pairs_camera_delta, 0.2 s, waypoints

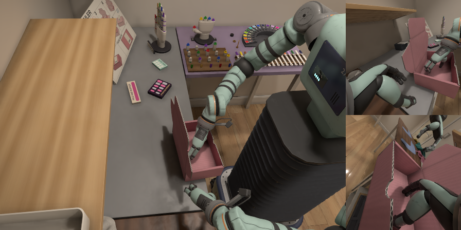R 81 137 955, -21 56 80, -46 67 -59, 63, tips 12 2 105, 17 77 105, 4 78 105. L 90 236 750, 18 16 97, 91 36 -23, 41, tips 12 -12 105, 18 -66 105, 3 -67 105. Base. Camera 837, 5 -63 -77

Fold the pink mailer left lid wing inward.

R: position x=-1 y=+4 z=+8 rotation rx=+0.4 ry=+0.3 rz=-0.2 thumb thumb_x=+1 thumb_y=+0 thumb_z=+0 index index_x=+1 index_y=+0 index_z=+0 middle middle_x=+0 middle_y=-1 middle_z=+0 | L: position x=-19 y=-1 z=+1 rotation rx=+6.0 ry=-1.1 rz=-5.4 grip=+2 thumb thumb_x=+0 thumb_y=+0 thumb_z=+0 index index_x=+0 index_y=+0 index_z=+0 middle middle_x=+0 middle_y=-1 middle_z=+0
